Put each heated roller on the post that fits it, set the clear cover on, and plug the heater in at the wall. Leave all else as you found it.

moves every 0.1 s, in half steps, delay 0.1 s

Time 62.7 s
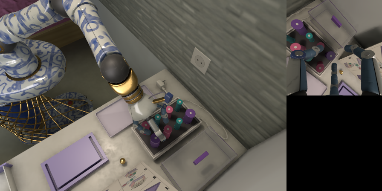C559 R511644299544579459441491420073t500455646i538522646m462522646e439594393

R509510412465490519500e516546450
R505516435474492515500e509540466
R502516458482494510500e507530480
R500510480
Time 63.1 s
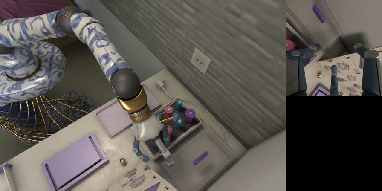C559 R512646285538576447449469420080t500452646i542524646m458524646e441602385

hold
hold
hold
B503500500
B510499500
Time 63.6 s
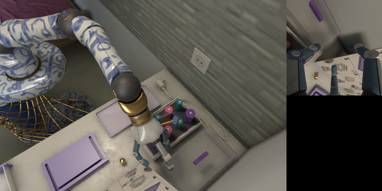C559 R512647283538575445449467420081t500452646i542524646m458524646e442603384

R502500499498500501500 B518498500
B526497500
R500500500500500500500 B532497500
B537497499
